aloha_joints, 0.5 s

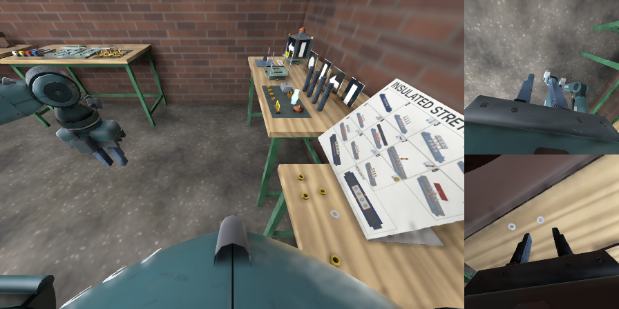R joints 71 102 -75 35 -84 91 -142, 110 -819 119, 0 0 -100, -97 26 0, 43. L joints 97 72 -92 114 94 -93 46, 400 329 127, 1 0 -100, 5 -100 0, 30. Torso joints 375. Base. Head 0 46. Camera 110 0 454, 70 0 -72, 0 -100 0
[1.702, 1.254, -1.606, 1.995, 1.641, -1.631, 0.797, 0.28, 1.242, 1.782, -1.315, 0.609, -1.474, 1.592, -2.473, 0.39, 0.375, 0.000, 0.000, 0.000, 0.002, 0.801]

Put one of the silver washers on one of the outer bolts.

[1.702, 1.254, -1.606, 1.995, 1.641, -1.631, 0.797, 0.28, 1.275, 1.779, -1.496, 0.630, -1.356, 1.497, -2.466, 0.39, 0.375, 0.000, 0.000, 0.000, 0.003, 0.800]
